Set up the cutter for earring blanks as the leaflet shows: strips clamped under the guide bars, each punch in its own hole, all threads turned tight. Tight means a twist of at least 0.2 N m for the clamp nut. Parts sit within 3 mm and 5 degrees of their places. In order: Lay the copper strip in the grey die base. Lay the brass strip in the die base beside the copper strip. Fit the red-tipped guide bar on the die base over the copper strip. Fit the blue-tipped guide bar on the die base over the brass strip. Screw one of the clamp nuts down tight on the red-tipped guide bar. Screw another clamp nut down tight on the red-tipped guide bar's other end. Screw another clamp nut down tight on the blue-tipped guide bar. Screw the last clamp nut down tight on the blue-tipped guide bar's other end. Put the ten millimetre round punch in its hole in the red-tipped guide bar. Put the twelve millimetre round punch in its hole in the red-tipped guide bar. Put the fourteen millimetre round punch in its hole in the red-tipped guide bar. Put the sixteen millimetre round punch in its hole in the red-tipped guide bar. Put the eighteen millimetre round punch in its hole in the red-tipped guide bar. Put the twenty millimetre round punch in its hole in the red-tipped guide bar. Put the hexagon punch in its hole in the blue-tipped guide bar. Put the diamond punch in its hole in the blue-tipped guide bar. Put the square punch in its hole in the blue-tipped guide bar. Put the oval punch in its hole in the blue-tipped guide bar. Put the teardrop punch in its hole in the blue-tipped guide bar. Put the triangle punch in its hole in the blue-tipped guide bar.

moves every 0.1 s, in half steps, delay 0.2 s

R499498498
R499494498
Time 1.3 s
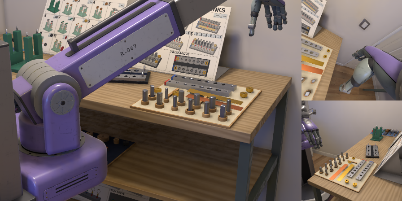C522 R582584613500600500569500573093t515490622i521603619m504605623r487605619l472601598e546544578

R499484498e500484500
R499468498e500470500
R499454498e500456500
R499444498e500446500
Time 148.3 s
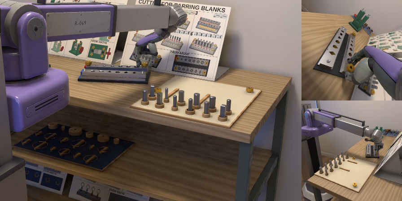C522 R491643712497600501405496532028t515525622i524569623m506569623r491531578l481532570e506591686

R499496498500518500500t500501500i499499500m500499500
R499498498500536500500t501512496i498494499m500494498r500500498l501500499
R499498498500570500500t503523490i498489497m499489495r500499496l502499496
R499498498499598498500t504530486i498484495m499485493
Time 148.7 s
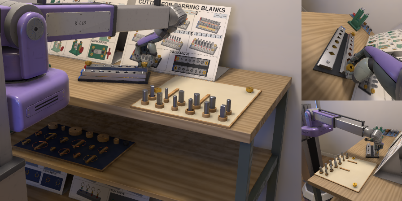C522 R491643712497600501407497537021t515528623i524564623m506565623r491531578l481532570e506591684

R499498496501616497500t504528487r500499496l502499496
R497498499501620497500t504529487i497484495r500499496l502500496
R497498499501620497500m499486494r500499496l501500496
R497498499501620497500r500499496l501499496
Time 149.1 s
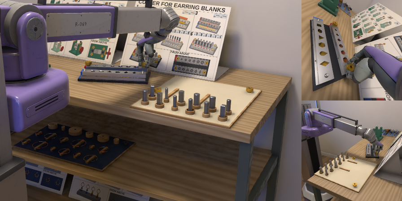C522 R492644712498600501445498584017t515531621i525563623m506564622r492530575l483531566e496590670

R497498499503614497500r500499496l501499496
R500498500503608497500r500499496
R500498500501604497500r500499496
R500498500499604496500r500500496l500501499
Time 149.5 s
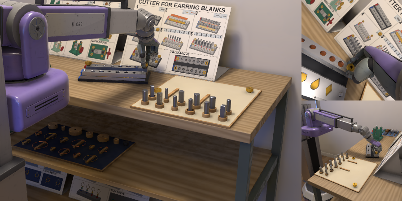C522 R491644712500600502525498597017t514531622i524563623m505564622r492529570l484530561e476590662

R500498500499608496500
R500498500499614496500
R502498499499620496500t506528487i497484495r500500497l500501499
R502496499499622496500
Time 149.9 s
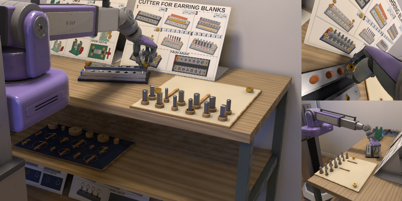C522 R491644712501600501583498556017t514531621i524563623m505564622r492528567l483530558e460590670

R502496499497622497500
R502498499497622499500
R502498499497620499500
R502496499498620501500
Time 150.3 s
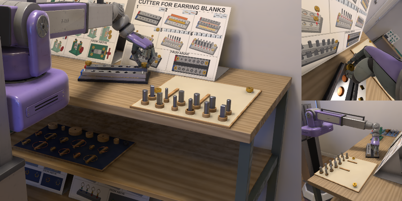C522 R491644712503600500597497475017t515531622i524563623m505563622r492528565l483531556e455591692

R502496499496608501500
R502496499496582501500
R501496497496550501500
R501496497498522501500
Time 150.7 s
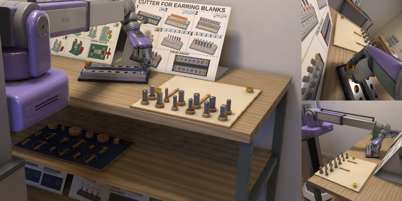C522 R491644712502600498549497413017t515531621i524563623m505563622r492528565l483531556e465591712

hold
hold
hold
hold
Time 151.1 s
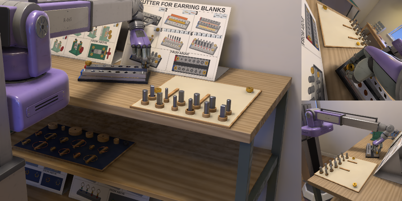C522 R492644712501600496529496404017t515531621i524563623m505563622r492528565l483531556e471591716

Rt502516494i498490498m501492497
R501496497500496500500t500502500i500499500m500499500r500500499
R501496497500482500500t500499500i500501500m500501500r500500499
R499498498500462500500r499500500
R499498498500430500500t500500499m500501499r499500500
R499498498501402502500i500501500r501500500
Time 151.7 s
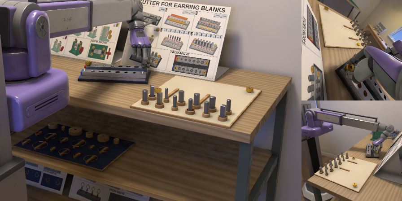C522 R492644712501600496533496406020t515529622i524564623m505565623r492528565l483531556e470591715

R499498498500384500500t500496500i500504500m500504500r501500500
R499498496502380499500t500494500i500506500m500506500r500501504l500500506
R499498496502378499500i500504500m501504500r499501506l500499507
R499498496502378499500m501501500l499500506
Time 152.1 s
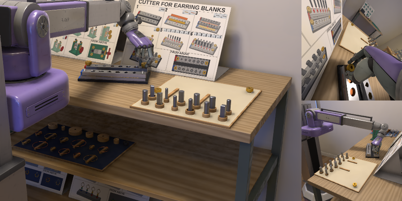C522 R492644713502600497582497442023t516528621i524566623m505567622r493528565l483531556e459591703

R499498496502378499500t499498501r500501503l500500506
R498498494503378501500t499501501r500501503l500502507
R500496494503384501500r500501503
R502498495504392500500t499502500r499501503l500501505
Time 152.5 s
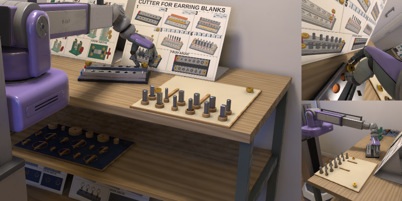C522 R491644713503600499597497523032t516523622i524570623m506571623r492530572l482531564e456590680

R505498496504396500500r499501503l500501502
R505498496503396503500l500501502
R503498497503392503500r500500501
R504498499503386503500
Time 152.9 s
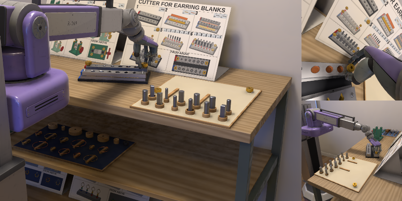C522 R491644712502600501554498584030t515525622i524570623m506570623r491531577l482532569e467590664

R502496499503382503500
R502496499501378504500
R502496499501378504500
R504496499500378504500
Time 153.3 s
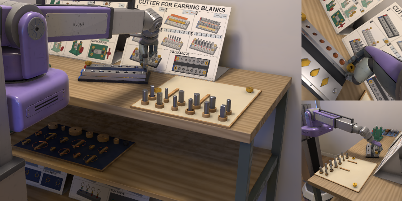C522 R491644712501600502479498598030t515525622i524570623m506570623r491531578l482533570e487590664

R502496499500392504500
R502496499500420504500
R502496499500450504500
hold
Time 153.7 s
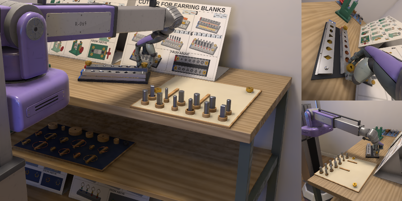C522 R491644712499600502414498552030t515525622i524570623m506570623r491531578l482533570e503591680

R499496498498494501500
hold
hold
Rt500501500i500498500m500499500
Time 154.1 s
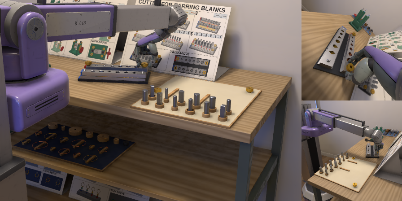C522 R492644712497600501405497531030t515525622i524570623m506570623r491531578l482533570e506591686

R499498498500502500500t500505500i500494500m500496500
Rm500493500
R499498496500504500500t500505500i500494499m500496500
R499498496500518500500t500499500i500495499m500496500
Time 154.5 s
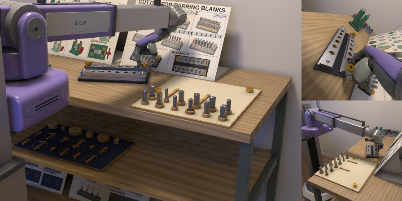C522 R492644712497600501405497532024t515528622i524567623m506568623r491531578l482533570e506591686

R499498498500536500500i499499500m500495500
R499498498500568500500i499501500m500498500
R499498498500600500500t502514496i499496499m500497498r500499498l501499499
R499498496502616499500t503525491i498490497m500492496r500499496l501499497
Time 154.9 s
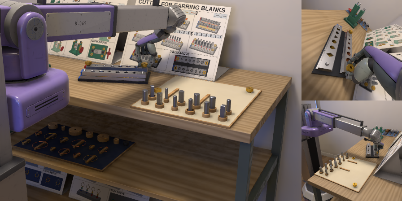C522 R491644712497600501413497548022t514527622i524564623m506563623r491531578l482533570e505591683

R499498496501622497500t505532487i498485496m499487494r500499496l502499496
R497496497501622497500t507530487r500499496l502499496
R497496497501620497500t512529487i498484495m499486494r500499496l502500496
R495496498501616497500t516527488i497483495r500499496l501499496
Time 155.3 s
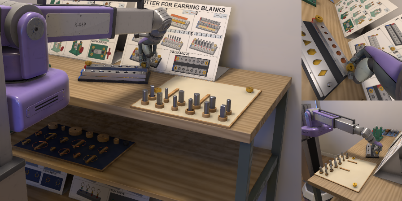C522 R492644712499600501473499596015t507532621i524563623m506562622r491530575l483531567e492590667

R493496498503610497500t517524490i496482495r500499496l501499496
R492496501501606497500t517525489i495481494r500499496l501499496
R493496503501606497500t516524489i496481494m500491496r500499496
R493498505501608497500t510523490i497486496r500499496l500500498
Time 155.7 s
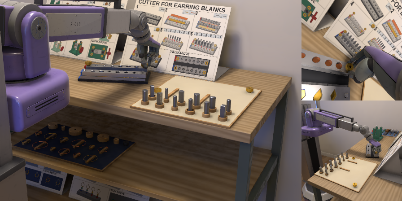C522 R492644712501600502550498587012t507534620i525564623m505559621r492529571l484530561e472590662

R493498505500614496500t509522491m501493497r500499496
R496498506499618496500i497487497r500500496l500501499
R497498508497622497500t511520492m500492496l500501499
R498498507497622499500r500500497
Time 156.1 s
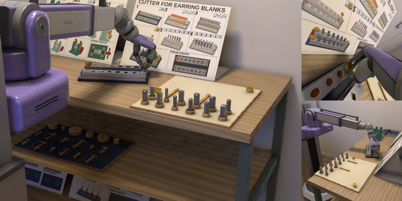C522 R492644711502600501596498528012t506535620i524564623m506560622r492528567l483530558e458590674

R500498506499622498500t512518493i497489497r500500497
R500496506497620499500t513517494i497490498m500493497
R502496506497622499500t513516494r500501498
R504496505497608499500
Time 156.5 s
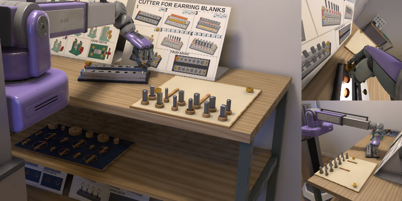C522 R491644711503600499585497447012t506534620i524563623m505560622r492528565l483531557e456591697

R504496505498580501500
R506496504498550501500
R505496502498522501500
Rt512518493i498487497m500491496
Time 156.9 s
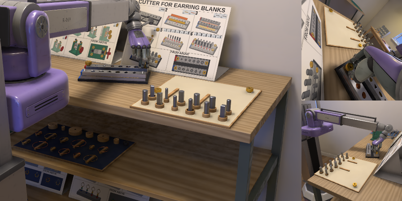C522 R491644712501600497534497406013t507534620i524564623m505560622r492529564l483531557e468591714

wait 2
Rt507511497i499493499m501495498
R504496500500496500500t501501500i500499500m501500500r500500499
R504496500500484500500t500499500i500501500m500501500r500499500l500500499
R504498500500466500500r499500500l499500500
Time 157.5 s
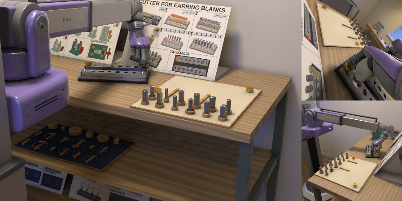C522 R491644712501600496529496404013t507534620i525564623m505560622r492529564l483531557e470592716

R503498501501432502500t501499499i499501500m500500499r500501500l500500501
R502498499501402502500t501499500i499501500m500500499r500501500l500500501
R501498497502388499500t501496500i499505500m500502499l501500500
R499498498502386499500t505493501i500506500m501506500r500500505l500500502
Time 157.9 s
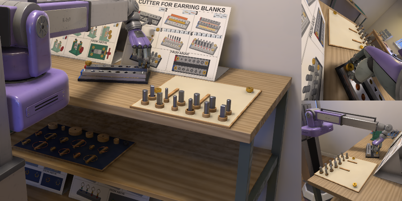C522 R491644712501600496551496414018t506532620i524566623m505564623r492529565l482531556e465591712

R499498498502384499500t507493501i500503499m501507500r500499506l501499506
R499498496502382499500t508493501i500500499m501505500r499501509l500501510
R498496494502384499500t505498501m501501500r499502508l499502508
R498496494502384499500t501501501l499502507
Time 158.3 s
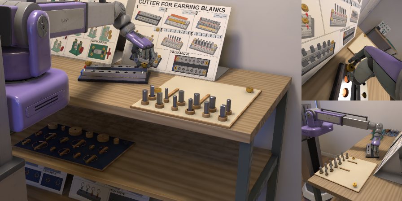C522 R491644713502600498597498477029t511526621i524571624m505569622r492529569l483531559e455591692

R500498496504388500500r500501503l500500504
R500500496503392503500t498502500r500501502l500500502
R502500495503396501500l500500502
R505500496503396501500
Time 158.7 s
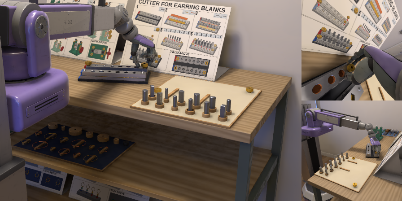C522 R491644713503600500584498555030t516525622i524570623m506571622r491531577l482532568e459590671

R505500496503394503500
R504498499503390503500t500499500
R502496499503386503500
R502496499502382506500
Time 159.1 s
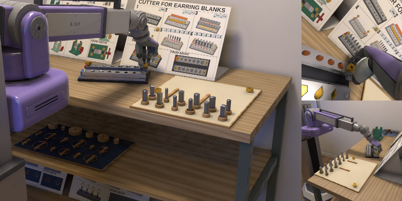C522 R491644712502600501525499597029t515526622i524570623m506570622r491532578l482532570e474590662

R502496499500382506500
R502496499500382504500
R502496499500400504500
R500496500500426504500
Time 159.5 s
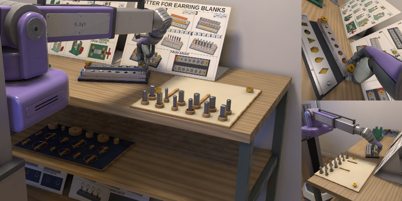C522 R491644712500600502448498585030t515525622i524570623m506570622r491532578l482532570e495591669

R499496498500458504500
R499496498499480503500
hold
hold
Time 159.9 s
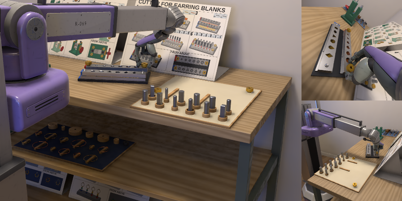C522 R491644712498600502412497547030t515525622i524570623m506570622r491532578l482532570e504591681

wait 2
Rt500503500i500498500m500498500
R499496496500502500500t500506500i500494500m500494500
Rt500509500i500491500m500491501
R499498496500504500500t501502499i500499500m500501500
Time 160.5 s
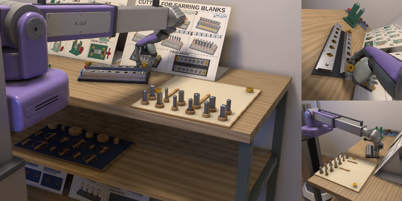C522 R491644712497600501410497544029t515526622i524570623m506570622r491532578l482532570e505591682

R499498498500516500500t502511496i499499499m500499498r500499497l501500499
R499498498500534500500t503521492i499494498m499494496r500499496l501499496
R497498499500566500500t504528488i498489496m499489495r500499496l502499496
R495496498500596500500r500499496l502500496
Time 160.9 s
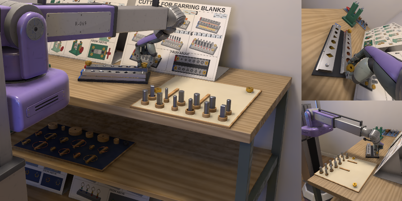C522 R491644712497600501413497549022t514528622i523565623m506566622r491531578l482532570e504591681

R495496498500612500500t504528488i498488496m500489496r500499496l502500496
R496496500502618499500t507528488i499488497r500499496l501499496
R497496499502620499500t512528488r500499496l501499496
R497496497501618497500t516527488r500499496l500500496
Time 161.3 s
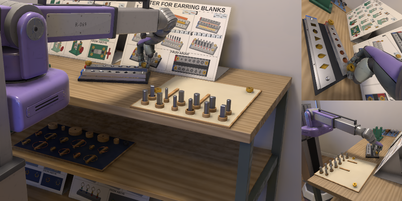C522 R491644712498600501454498589018t508531621i523563622m506564621r492530573l483531564e494591668

R495496498501612497500t519525489i497488496m499489496r500499496
R491496499501606497500t517524489i497485496r500499496l500500498
R492496501501606497500i497484495r500500496l500500498
R493498503501608497500
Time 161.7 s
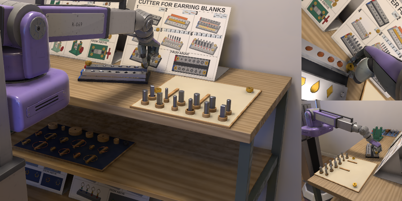C522 R492644712500600502532499595014t508534620i524565623m506563621r492529569l483531559e474590662

R494498507501612497500t507524489i498485496m500491496r500500497
R496498506499614496500
R497496508499620496500r500500497
R498496505499618496500
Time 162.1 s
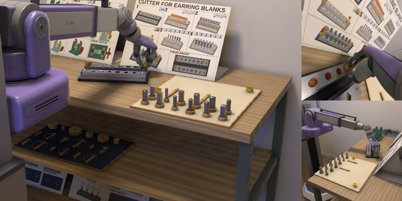C522 R491644711501600501588498548015t511534620i524566623m505562621r492529566l483531557e459590671

R500496504499618498500
R501496504497616499500
R501496504498618501500
R503496503498618501500
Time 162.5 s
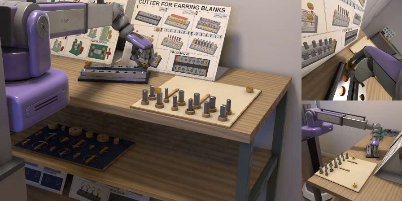C522 R491644712503600500595497468014t508535620i525566623m505562621r492528564l483531556e455591693

R503496503498600501500
R504496500496570501500
R504496499498542501500t511523490
hold
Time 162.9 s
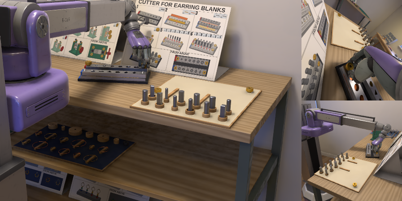C522 R491644712502600498546497411014t508535620i525566623m505562621r492528564l483531556e466591713

hold
Rt511522490
Rt506511496i498493498m500496498r500500499
R506496498500496500500t499500500i500501500m500501500r500499500
R506496498500484500500t500499500r499500500
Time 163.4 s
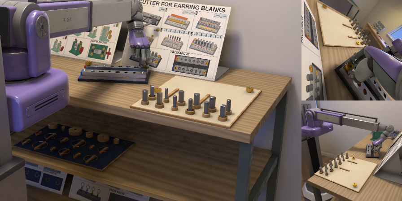C522 R491644712501600496529496404013t508535620i525566623m505562621r492528564l483531556e470592716

R504496499500468500500i500501500m500501500r500500499
R501498497500438500500t502500500i500501500r500501500
R501498497502408499500t501500500i500502500m500501500
R500498496502392499500t502496500i500505500m500504500r500500501l500500501
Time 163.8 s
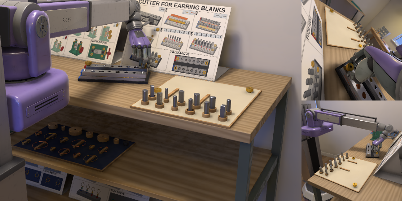C522 R491644712501600496543496410018t507532620i525567623m505564622r492528565l483531556e468591715

R499498496500394500500t504493500m501507500r499501505l500499505
R499498496500418500500t507492501i499502500m501507501r499501506l499501507
R499498496502446499500t507493501i499499500m501503501l500500508
R501498497502472499500t504497501m501499501r500501503l500502508
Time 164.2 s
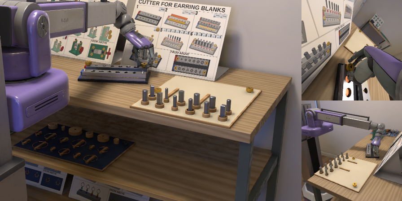C522 R491644712502600497592497460028t511527621i525572623m505570622r492529568l483530559e457591699

Rt501501500r500501503l500501505
R501498497502498499500t499502500r500501503l500502504
Rt499503500r500501503
Rr500501503l500501502
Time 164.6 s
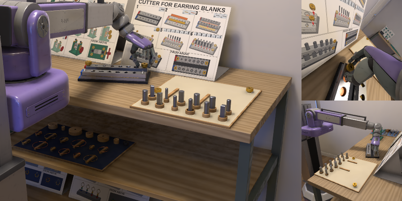C522 R491644712503600498597497477032t516523622i524570623m506570623r491531574l482531567e454591692

Rt500502500i500498500m500496500l500500503
R500496500500502500500t500505500i500495500m500493500
Rt500508500i500491500m500495500
R501498497500504500500t500504500i500496500m500499500
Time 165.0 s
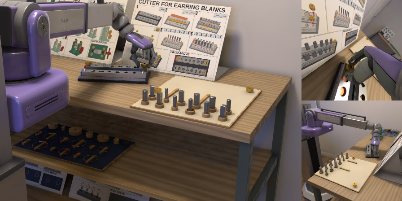C522 R491644712503600499597497477028t515526622i524569623m506568623r491532578l482532570e454591692

Rt502511497i499498499m500493497r500499498l501500499
Rt504524490i498490497m499487494r500499496l502500497
R501500497500504500500t503518493i498493498m499490496l502499496
R499498498500508500500t502518494i498490498m499487496r500499496l501499496
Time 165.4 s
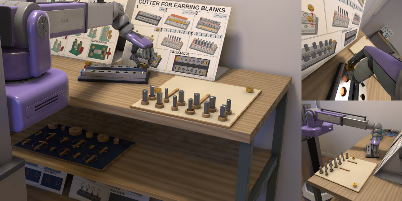C522 R491644712503600499597497475020t514531621i524566623m507566623r492531577l482532570e454591692

R501498497500520500500t502518494r500499496l501500497
R501498497500536500500t502519493i498488497m500486495r500499496l501500498
R501498497500548500500t502521492r500499496l501500498
R499498498500552500500t502522491i498488497r500499496l501500498
